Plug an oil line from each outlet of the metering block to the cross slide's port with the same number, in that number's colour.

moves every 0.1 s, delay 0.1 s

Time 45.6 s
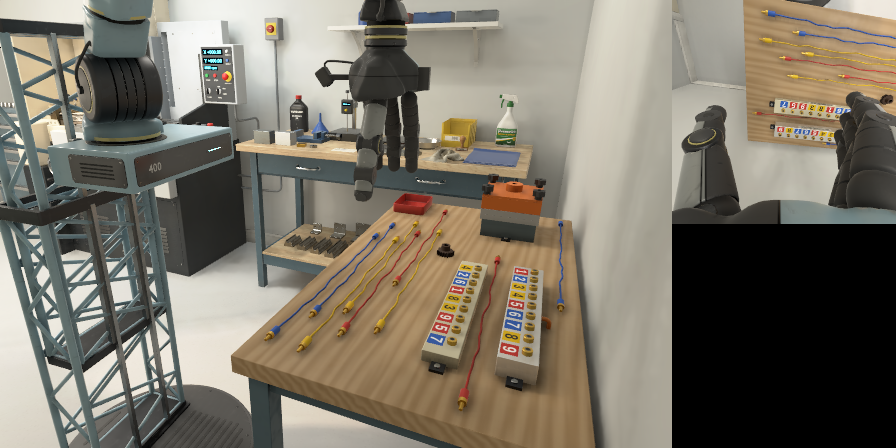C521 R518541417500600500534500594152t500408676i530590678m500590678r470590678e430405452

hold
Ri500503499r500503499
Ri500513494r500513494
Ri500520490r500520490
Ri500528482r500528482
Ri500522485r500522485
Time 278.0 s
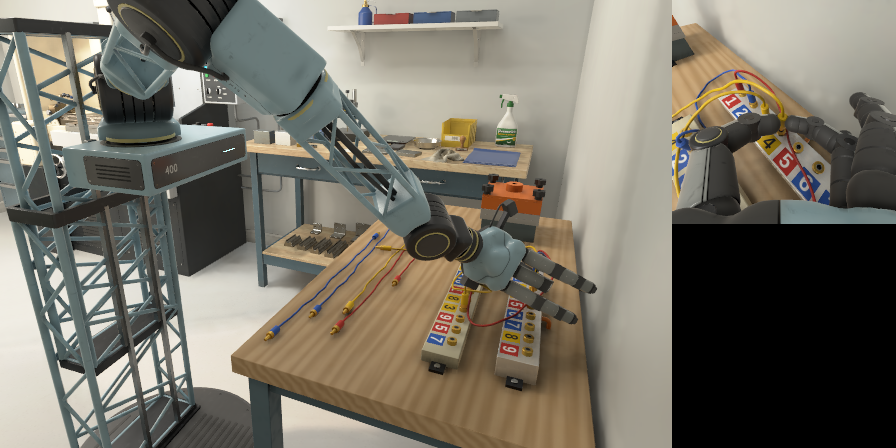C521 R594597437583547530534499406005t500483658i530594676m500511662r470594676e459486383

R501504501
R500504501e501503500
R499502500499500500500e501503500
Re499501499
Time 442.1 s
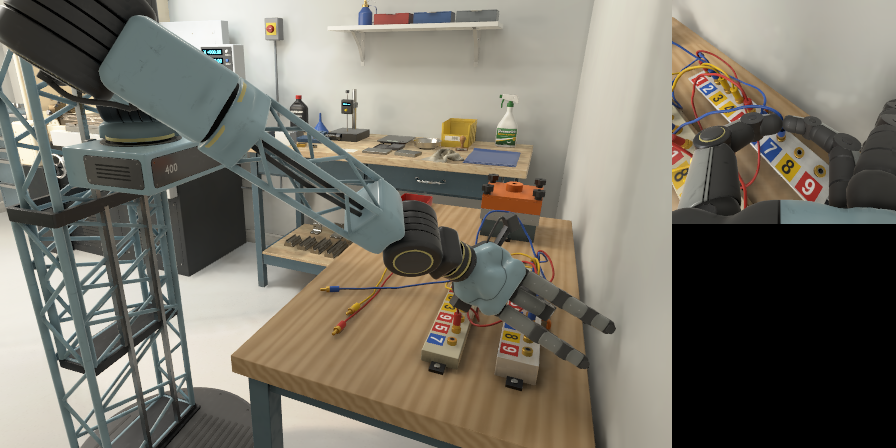C521 R584595412583550524527501404000t500486659i530625657m500508661r470624657e436493371

R500512500t500510493i500496503m500483489r500495504
R500513501t500516489i500493506m500475481r500493506
R500514501t500518489i500492506m500473480r500493506
R499515500i500492506r500492506
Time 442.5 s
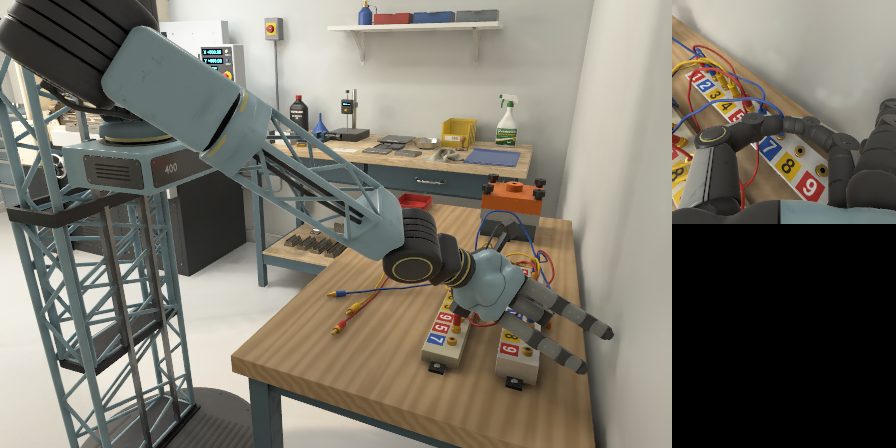C521 R585598412583550524527501404000t500488657i530620661m500506660r470620661e437496370

R499519500i500492506r500492506
R499522500i500492505r500492506
Ri500492505r500492505
R499522500501500502500i500492505r500492505
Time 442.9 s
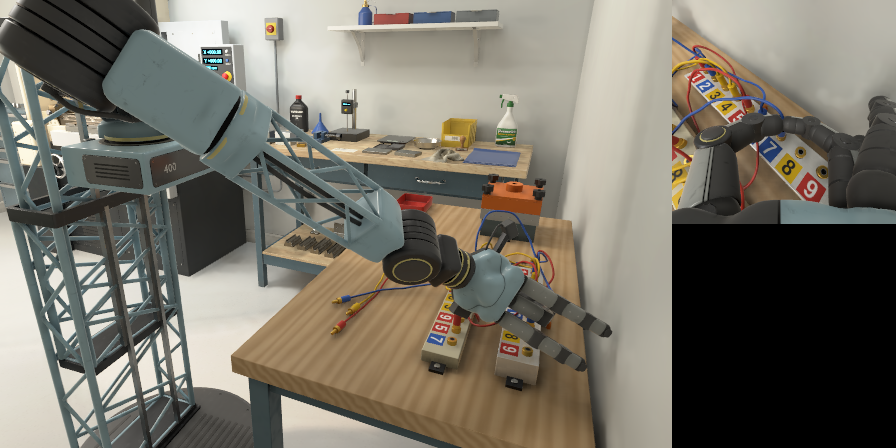C521 R585598412584549524527500404000t500488657i530610668m500506659r470611668e438496371

Ri500492505r500494504
Ri500492505r500493504
R499522500500500501500i500492504r500495503
R499516500t500516491i500497502m500475483r500499500e501509499
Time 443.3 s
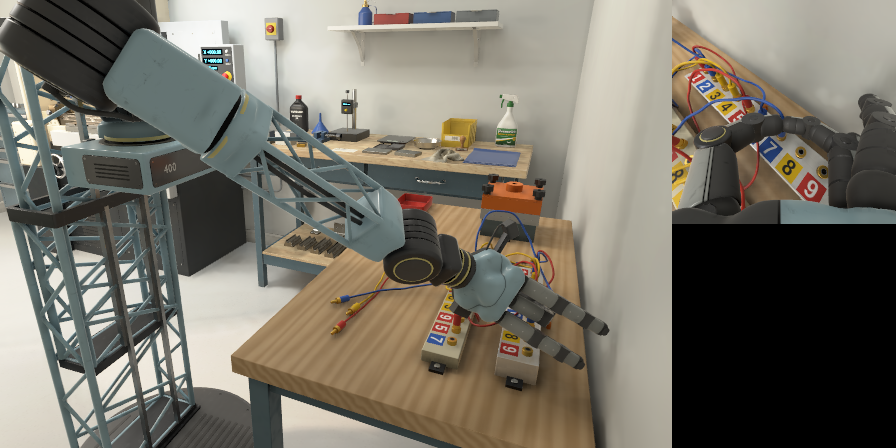C521 R585598412583550524527501404000t500488657i530601674m500506659r470602673e438496371

R499505500t500506496i500509495m500489492r500510494e498501499
R498497499t500494500i500522486m500507499r500515490e495496499
R495494499t500488502i500520486m500515501r500516489e494495499
R493491498t500488501i500517487m500517502r500513490e491495498
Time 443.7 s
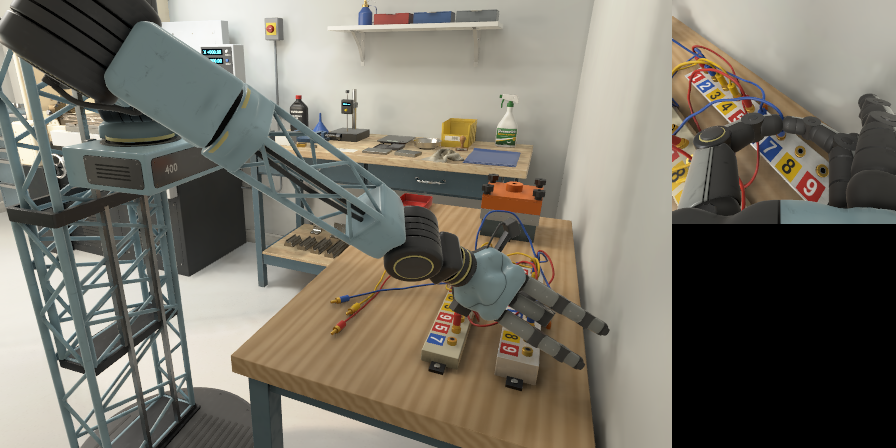C521 R584597412583551524527502404000t500486657i530608670m500507659r470609669e437494371

R492489497m500512502r500511491e488495497
R491489497t500496500m500504501e487494497
R491490497t500499500e487494497
R493491497m500499500
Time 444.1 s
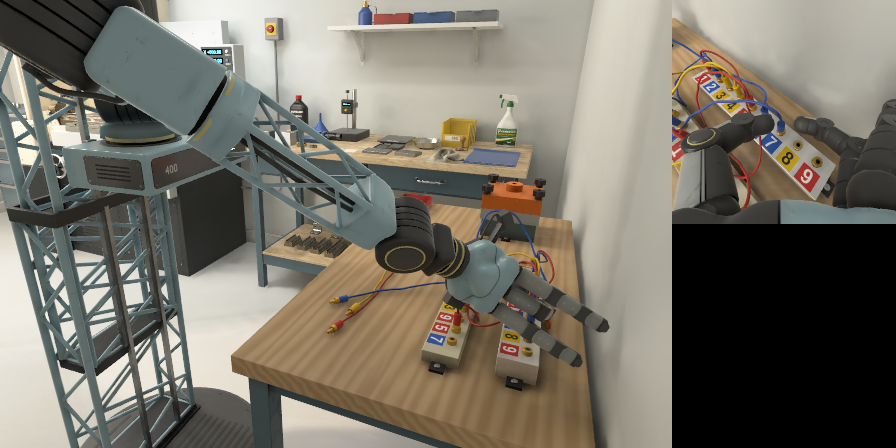C521 R581593410583550524527501404024t500476658i530625657m500523660r470623658e433491370

R494494498t500501500
R496496498
hold
R500499500
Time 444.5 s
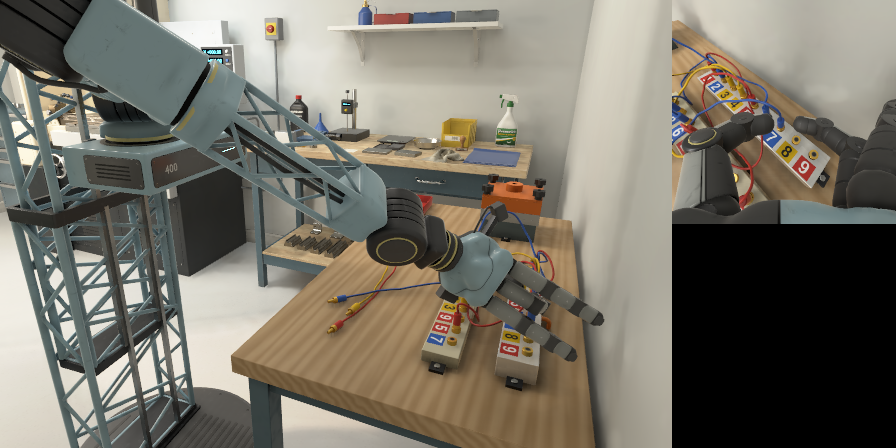C521 R578590409583550524527501404023t500476658i530625657m500522660r470624657e429489369

hold
hold
hold
hold
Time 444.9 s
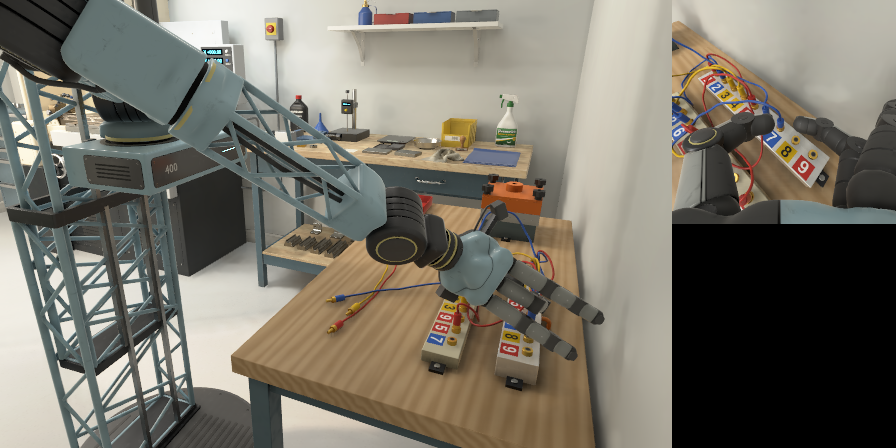C521 R578590409583550524527502404023t500476658i530625657m500522660r470624657e429489369

hold
hold
hold
hold
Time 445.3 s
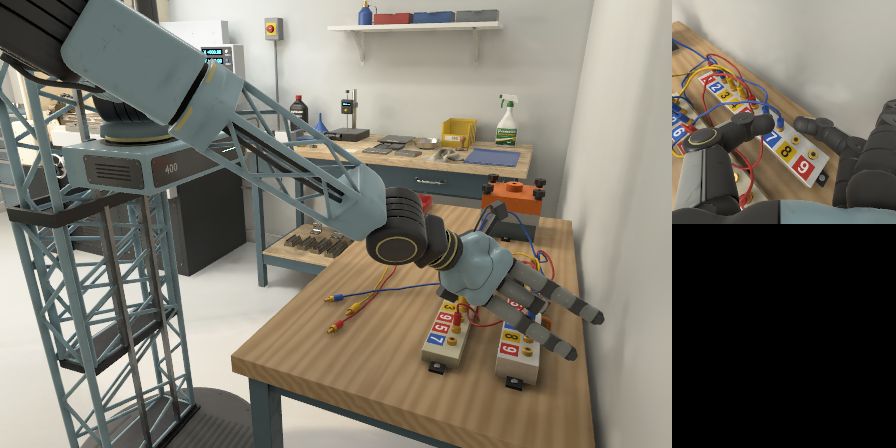C521 R578590409583550524527502404023t500476658i530625657m500522660r470624657e429489369

hold
hold
hold
hold
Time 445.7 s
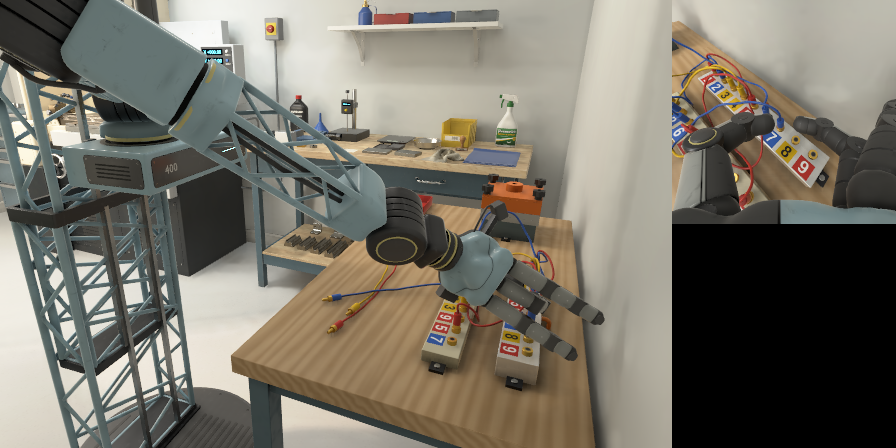C521 R578590409583550524527502404023t500476658i530625657m500522660r470624657e429489369

hold
hold
hold
hold
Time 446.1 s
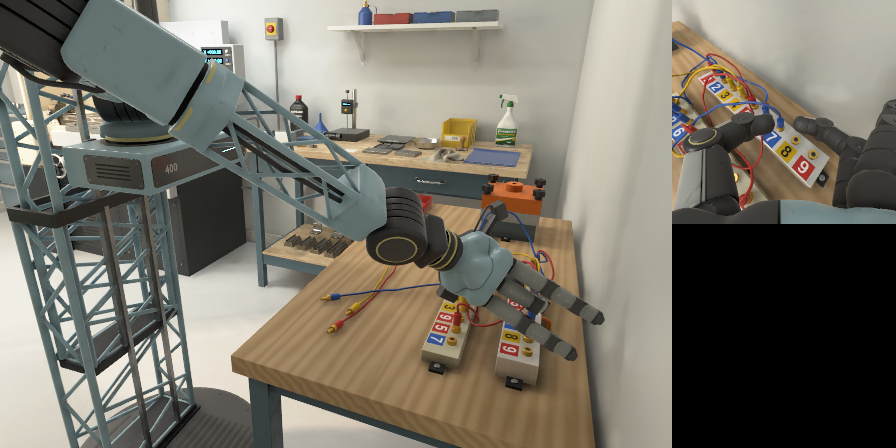C521 R578590409583550524527502404023t500476658i530625657m500522660r470624657e429489369

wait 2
Rt500499500m500501500
hold
R498497499
R493491497
R488484496
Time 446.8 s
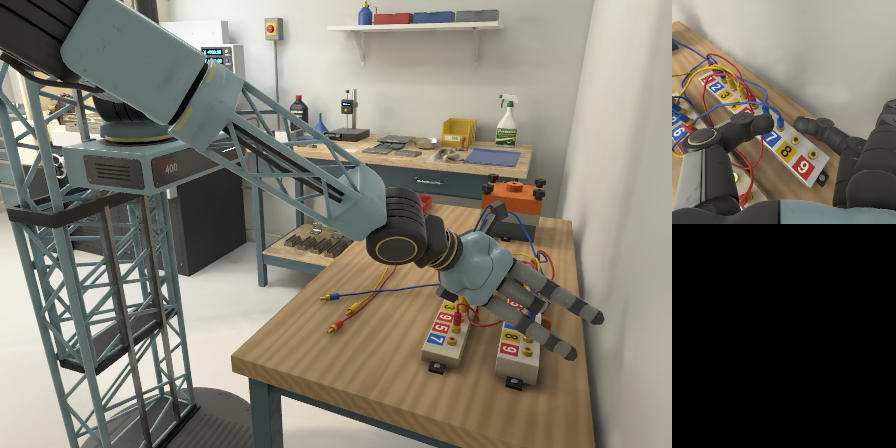C521 R578589409583550524527502404024t500475658i530625657m500523661r470624657e427488369

R485478495499500501500
R483475496499499503500
R483473499498499506500
R482476502496499508500
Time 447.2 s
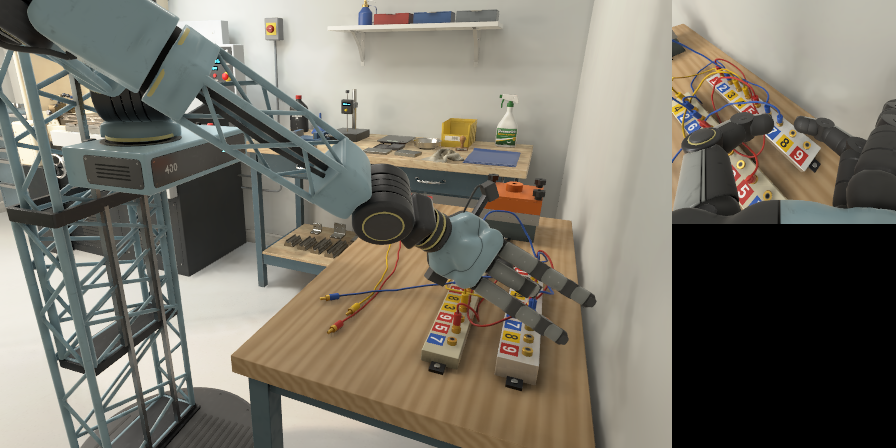C521 R571580407581553524527501404024t500475658i530625657m500523661r470624657e421475371

R481483508495498510500
R478492513495498511500
R475498514494498512500
R475502516493498514500
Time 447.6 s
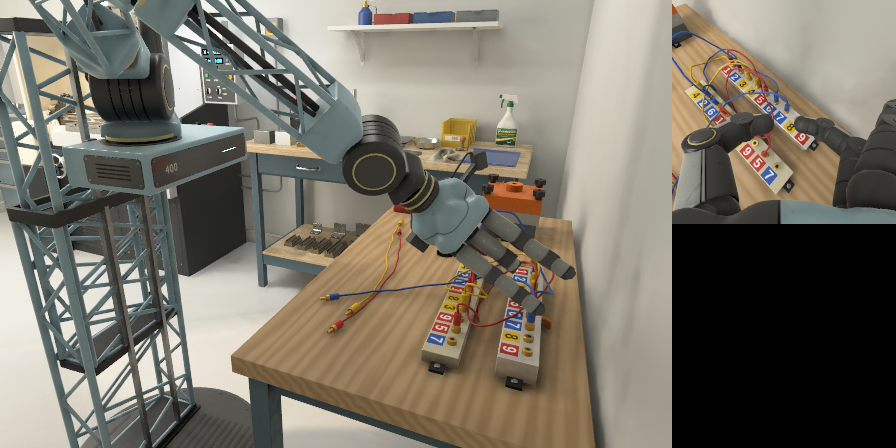C521 R563574410574564521529499404024t500475658i530625657m500523661r470624657e423458379

R474503518493498516500
R474504519492498517500
R474503518491498517500
R475503518490498518500
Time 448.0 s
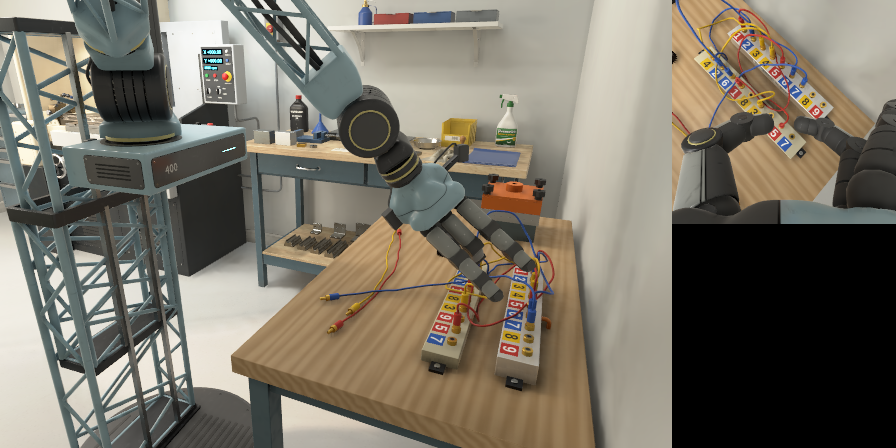C521 R550575418556582515533495406024t500475658i530625657m500523661r470624657e435432402

R476503517490499518500
R477503517490499518500
R477502517490499517500
R477503517490499517500
